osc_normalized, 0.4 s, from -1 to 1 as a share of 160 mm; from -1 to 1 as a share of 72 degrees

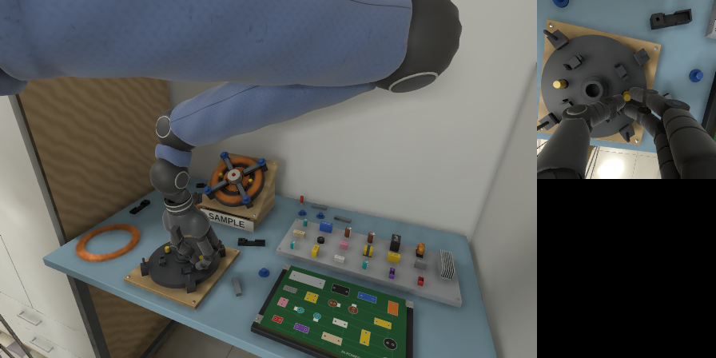R 512 -221 57, 22 1 -98, 28 -96 5, 1, tips 0 -13 176, 15 13 178, -15 7 177. Base. Camera 87 -697 583, 76 48 -44, 54 -84 1

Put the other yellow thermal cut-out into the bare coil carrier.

[0.010, 0.008, -0.017, -0.041, 0.089, 0.002, 1.00, 0.000, 0.000, 0.000, 0.000, 0.000, 0.000, 0.000, 0.000, 0.000, 0.000, 0.000, 0.000]
